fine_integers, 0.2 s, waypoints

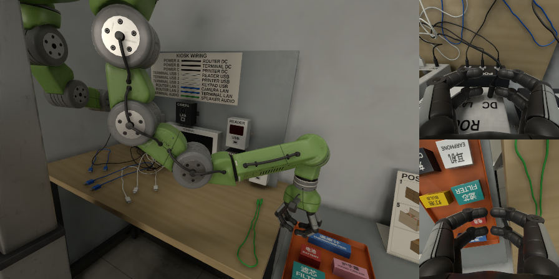R 339 -574 922, 5 0 -100, 17 99 0, 3, tips 19 -9 131, 18 10 130, -18 9 131, -18 -9 130. L 604 375 1054, 1 0 -100, 0 100 0, 23, tips 18 21 131, 18 -18 131, -18 -18 131, -18 18 131. Base. Camera -247 -581 1336, 85 46 -28, 49 -87 6
33894,-57404,92229,2655,30842,-8,296,1874,-931,13069,1842,965,13015,-1842,947,13061,-1842,-936,13047,60359,37457,105409,-17,31289,-6,2286,1803,2088,13109,1842,-1799,13075,-1842,-1777,13069,-1842,1797,13069,0,0,0

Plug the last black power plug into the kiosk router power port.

33963,-57403,92211,2655,30839,-4,265,1871,-963,13044,1842,988,13030,-1842,902,13033,-1842,-971,13030,58693,37484,106492,120,31307,2,2664,1803,2387,13109,1842,-2099,13075,-1842,-2077,13069,-1842,2097,13069,-4,-1,-2
